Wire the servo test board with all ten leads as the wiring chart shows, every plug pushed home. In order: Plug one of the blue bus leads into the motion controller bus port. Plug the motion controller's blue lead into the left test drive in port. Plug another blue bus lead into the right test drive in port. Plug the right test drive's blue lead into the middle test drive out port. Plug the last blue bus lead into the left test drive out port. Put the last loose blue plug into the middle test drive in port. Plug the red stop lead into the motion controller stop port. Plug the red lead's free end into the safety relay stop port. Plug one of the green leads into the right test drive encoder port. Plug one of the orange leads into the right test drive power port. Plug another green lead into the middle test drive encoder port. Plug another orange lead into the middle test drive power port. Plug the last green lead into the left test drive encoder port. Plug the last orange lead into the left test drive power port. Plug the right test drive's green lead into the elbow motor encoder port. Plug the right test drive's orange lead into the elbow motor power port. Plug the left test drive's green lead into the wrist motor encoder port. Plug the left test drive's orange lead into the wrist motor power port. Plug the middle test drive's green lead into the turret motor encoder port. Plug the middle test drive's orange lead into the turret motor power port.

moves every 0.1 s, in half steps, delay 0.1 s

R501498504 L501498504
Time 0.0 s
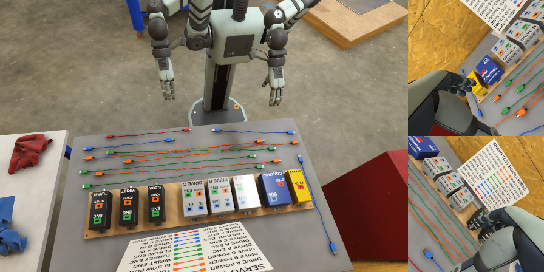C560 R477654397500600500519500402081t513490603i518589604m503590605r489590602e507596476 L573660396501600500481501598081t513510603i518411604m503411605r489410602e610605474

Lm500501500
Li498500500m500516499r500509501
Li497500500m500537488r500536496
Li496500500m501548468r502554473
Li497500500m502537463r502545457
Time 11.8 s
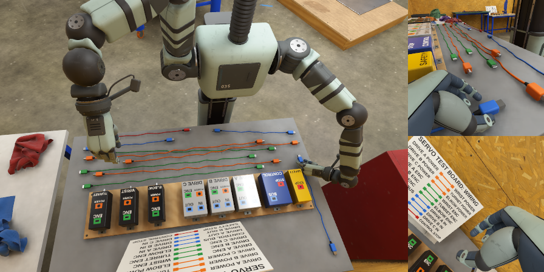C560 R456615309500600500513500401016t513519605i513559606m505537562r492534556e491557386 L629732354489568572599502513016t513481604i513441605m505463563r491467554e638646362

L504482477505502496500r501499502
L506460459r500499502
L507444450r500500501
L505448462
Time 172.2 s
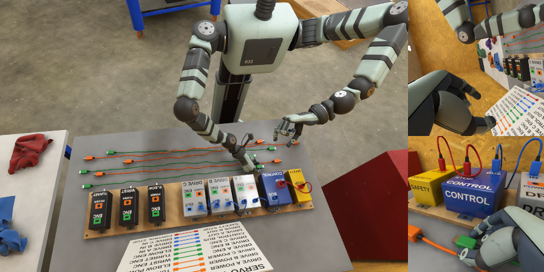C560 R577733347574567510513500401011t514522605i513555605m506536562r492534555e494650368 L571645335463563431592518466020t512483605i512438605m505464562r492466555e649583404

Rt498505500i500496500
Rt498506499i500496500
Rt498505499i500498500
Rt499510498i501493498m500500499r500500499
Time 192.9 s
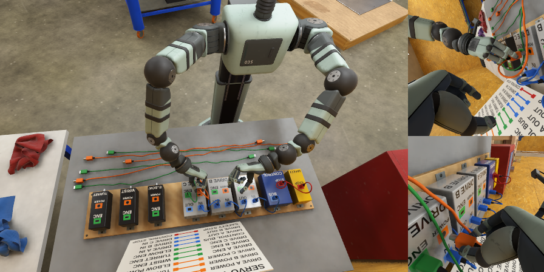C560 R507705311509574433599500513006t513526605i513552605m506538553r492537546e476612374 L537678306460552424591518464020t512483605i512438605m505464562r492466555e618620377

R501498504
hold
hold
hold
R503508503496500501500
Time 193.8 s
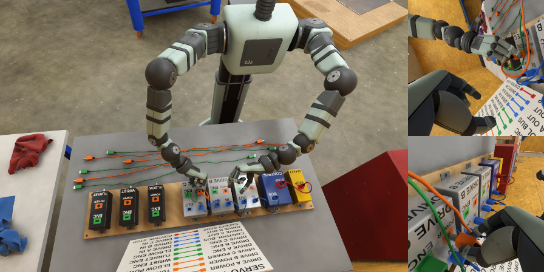C560 R507708311507572431599502513006t513526605i513552605m506538553r492537546e477614373 L537678306460552424592518464020t512483605i512438605m505464562r492466555e618621377

hold
hold
hold
R501498502501500497500t500513496i502487496
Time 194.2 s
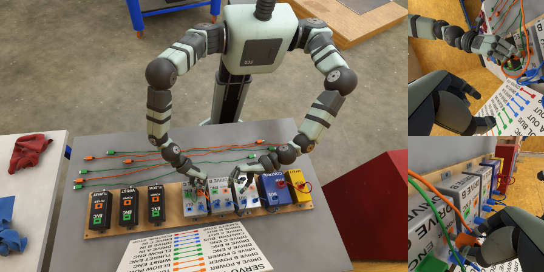C560 R507708311507572431599502513006t513526605i513552605m506538553r492537546e476614373 L537678306460552424592518464020t512483605i512438605m505464562r492466555e618621377

hold
R501502502
R503506501
R503508501
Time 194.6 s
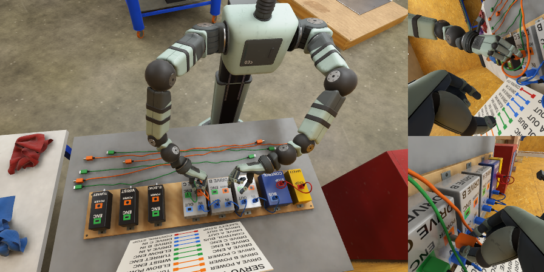C560 R507708311508573432599501513006t513526605i513552606m506538553r492537546e476615373 L537678306460552424592518464020t512483605i512438605m505464562r492466555e618621377

R503508503
R501506504
hold
hold
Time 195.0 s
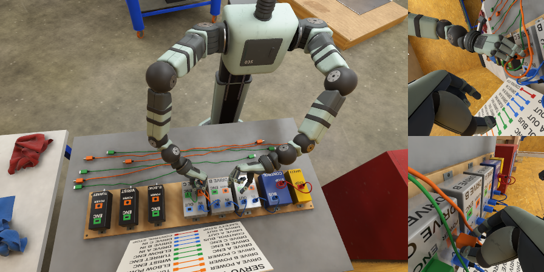C560 R507710311508572431599501513006t512526605i513552606m506538553r492537546e476616373 L537678306460552424592518464020t512483605i512438605m505464562r492466555e618621377

R495508504t504522491i504478490m500500501r500499501
R491514504t506533483i507467481
R489518504t507535480i508465478
R486522503t506534481i507464478
Rm500500499r500501500
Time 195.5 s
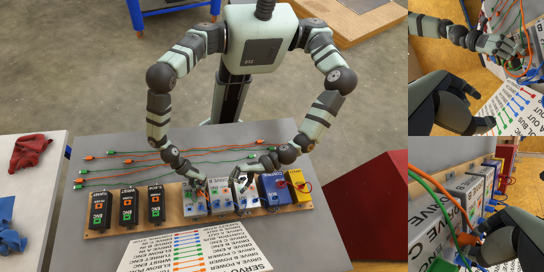C560 R506711311509572431599500513004t513528604i513552605m506538553r492536547e476618373 L537678306460551424592518464020t512483605i512438605m505464562r492466555e618621377

Ri508464478
hold
hold
R489520504
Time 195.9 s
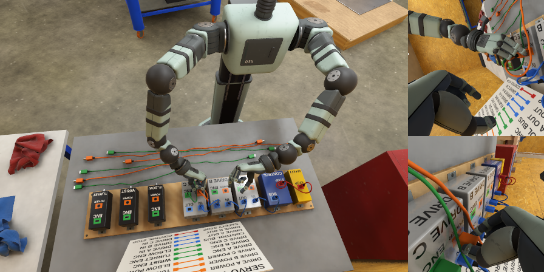C560 R506711311509572431599500513003t512529603i513553606m506538553r492536547e475619373 L537678306460551424591518464020t512483605i512438605m505464562r492466555e618621377

R484524504
R482530503
R480532503
R480534503
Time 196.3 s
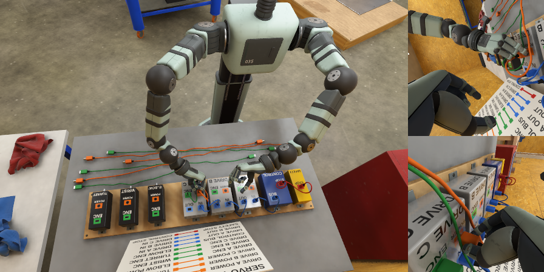C560 R506712311510571430599499514003t511531603i512555606m506538552r492537547e475621373 L537678307460551424591518464020t512483605i512438605m505464562r492466555e617621377

R480532503t507530483i509459477
R480530503
hold
hold
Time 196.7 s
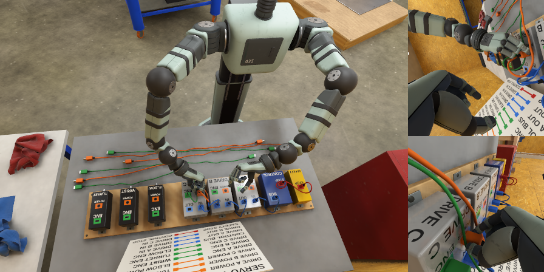C560 R505714311510571430599499514000t508535601i512559606m506538552r492537547e474623373 L537678307460551424591518464020t512483605i512438605m505464562r492466555e617621377

hold
R493516503t509525485
R501504502t507516492i507464485m500500502r500499501
R507496502t505497501i503485496m500499505r500499504
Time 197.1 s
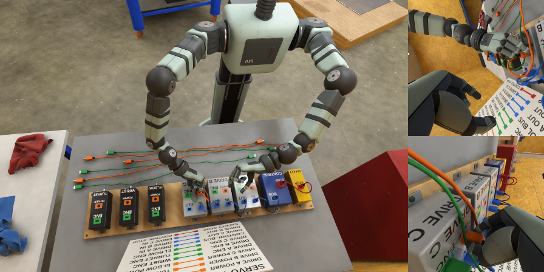C560 R505714311510571431599499513000t508536601i512559606m506538552r492537547e474623373 L537678307460551424591518464020t512483605i512438605m505464562r492466555e617621377

R511490502t504483503i501501499m499499509r500497506
R510488503t503483503i500505499r500498506
R508488503t502483502i499507499r500499504
Rt501492501m500500502r500500503
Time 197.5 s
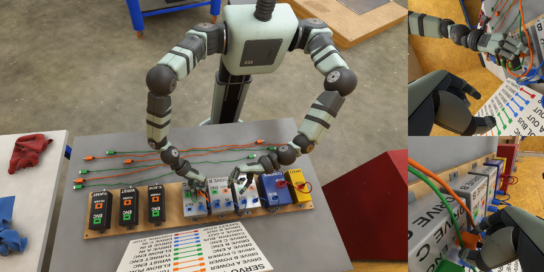C560 R506712311508573432599501513016t512520604i513560605m505536561r492534554e476619372 L537678306460552424591518464020t512483605i512438605m505464562r492466555e617621377

R503494503t500498500i500501500
Rt500502500
hold
hold
hold
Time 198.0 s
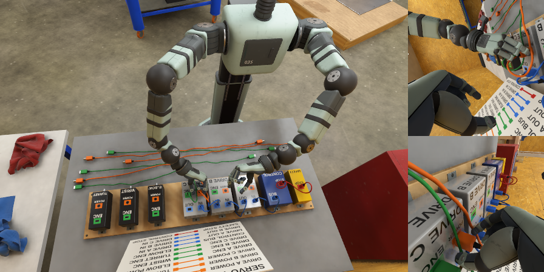C560 R507712311508572432599501513021t513516605i513562605m505536562r492534556e476618372 L537678306460552424592518464020t512483605i512438605m505464562r492466555e618620377

R500478523
R501458542502502499500
R514452554514512497500e493434522
R534458560529524493500
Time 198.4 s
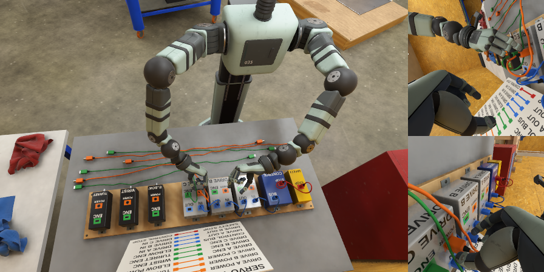C560 R507707316507574433599500511020t513516605i513562605m505536562r492534556e476612374 L537678306460552424591518464020t512483605i512438605m505464562r492466555e618620377

R552472553541536491500
R562488545550542490500t500503500i500499500
R567498541551544489500t500502499
R567500541553544486500t500511497i501490498m500500499r500500499
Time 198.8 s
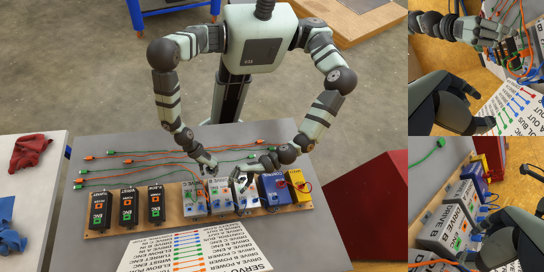C560 R518703328499591458598493483019t513518605i513562605m505536562r492534556e480600377 L537678306460552424592518464020t512483605i512438605m505464562r492466555e618621377

R565502541551544483500t500501500i500499500m500500501r500500499
R566506543550544481500t500502500i500498500
R567514547548544475500t501514496i502486496m500500499r500500499
R567520547547544471500t500498501i500501501m500501500r500500501
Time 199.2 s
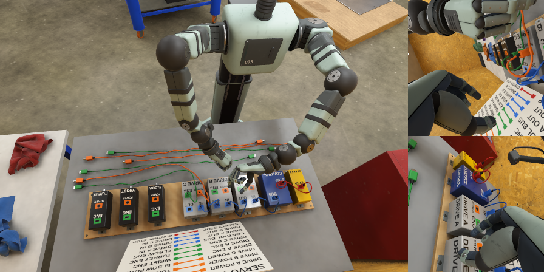C560 R532704337504600494586494450013t513522604i513558605m505536563r492534555e487596375 L537678306460552424591518464020t512483605i512438605m505464562r492466555e618621377

R567528547543544466500i499503501r500500501
R568534549540546463500m500500501
R569538551536546460500
R567542551534546459500
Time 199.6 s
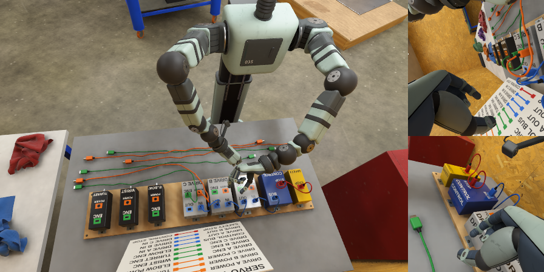C560 R547711348532593519563494423014t513521605i513558605m505537562r492534556e486606372 L537678306460552424592518464020t512483605i512438605m505464562r492466555e617621377

R559548548532542460500
R551556543528540461500
R532560526519534467500
R511558513512526474500
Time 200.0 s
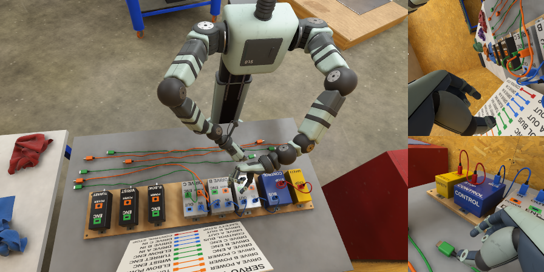C560 R560721357563574524536500407015t513520605i513558605m505536563r492534556e483628368 L537678306460552424592518464020t512483605i512438605m505464562r492466555e617620377

R502536506505514485500
hold
hold
hold
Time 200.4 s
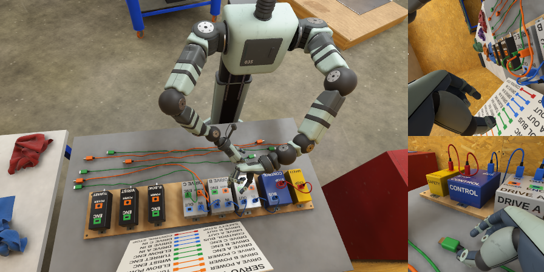C560 R561728358571567520527500404015t513520605i513558605m505536563r492534556e482642370 L537678306460552424592518464020t512483605i512438605m505464562r492466555e617620377

R524508508
R543520511
R541528512
R529528508
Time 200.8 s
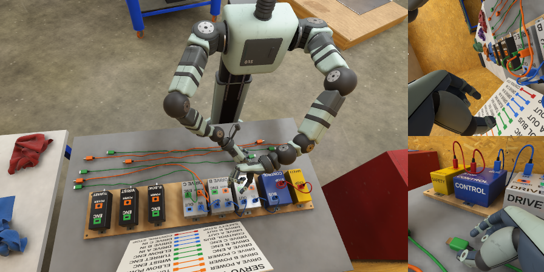C560 R566730359571567520527500404015t513520605i513558605m505536563r492534556e486644369 L537678306460552424592518464020t512483605i512438605m505464562r492466555e618621377

R513516506
R503504503
Ri500501500
Rt499500499
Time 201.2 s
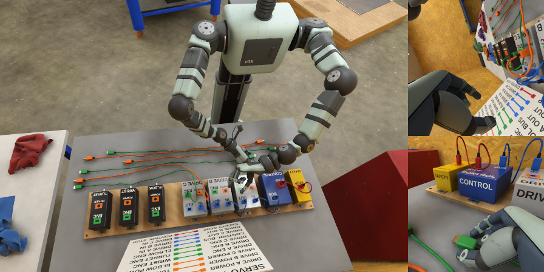C560 R569733359572567520527500404015t514520605i513558605m505536563r492534556e490648369 L537678306460552424592518464020t512483605i512438605m505464562r492466555e618621377

hold
R499498503t498500499i499502500
R499496503t498502500i499500500
R501494502t499504500i499496500
R501496502
Rt500504500i500495500
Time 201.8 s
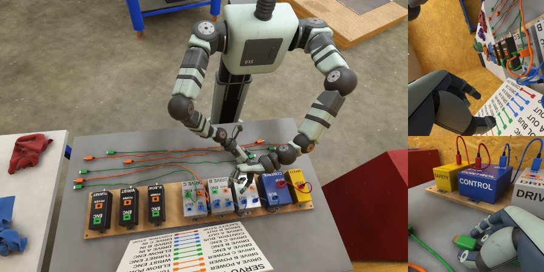C560 R569733360571567520527500404014t512521604i512558605m505536563r492534556e489648368 L537678306460552424591518464020t512483605i512438605m505464562r492466555e617621377

Rt501503500i501495500
Rt500503500i500495500
Rt500503500i500495500
Rt500502500i500497499
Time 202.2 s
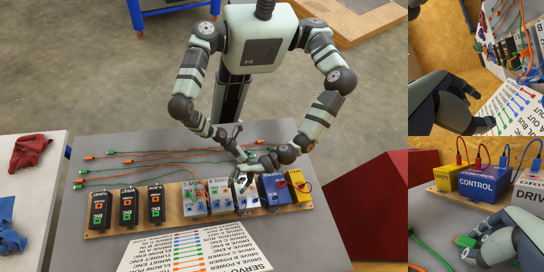C560 R569733360571567520527500404008t513525604i513553606m505536562r492534556e489648368 L537678306460552424591518464020t512483605i512438605m505464562r492466555e617621377

Rt501506498i501493497m500500498r500500498
Rt501511497i502490496m500500497
Rr500500497
Rt501511497i501490497m500500497
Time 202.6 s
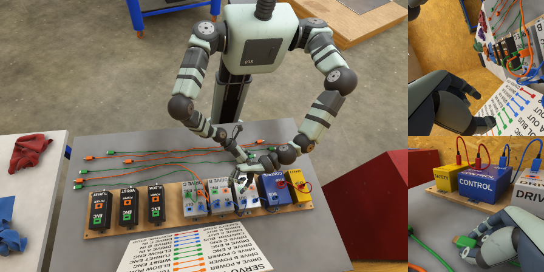C560 R569733359571567520527500404006t513525604i513551605m505536561r492534554e489648368 L537678306460552424592518464020t512483605i512438605m505464562r492466555e617621377

Ri501490497m500500497r500500498
Rr500500498
Rm500500497r500500498
hold
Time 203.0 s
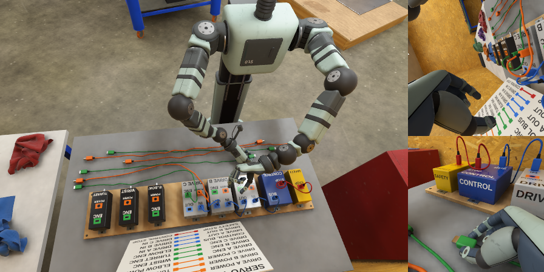C560 R569733360571567520527500404006t513525604i513551605m505537557r492534551e489648368 L537678306460552424592518464020t512483605i512438605m505464562r492466555e618621377

Rm500500497r500500498
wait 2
R491470499498496505500m500501498r500501498
R474442495494488511500
R440436489483476522500
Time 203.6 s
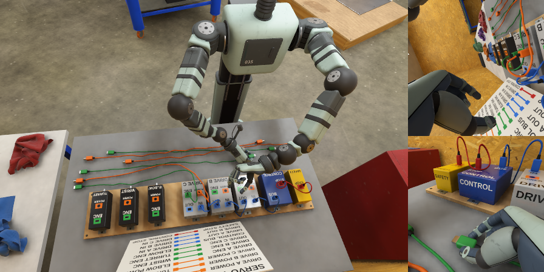C560 R568731359570568521528500404006t513526604i513551605m505537554r492534549e489645368 L537678306460552424592518464020t512483605i512438605m505464562r492466555e617621377

R409444486474466532500t501510497i501491497r500501499
R388452483469460536500e451392523
R380456482468458538500
R380460482468458538500
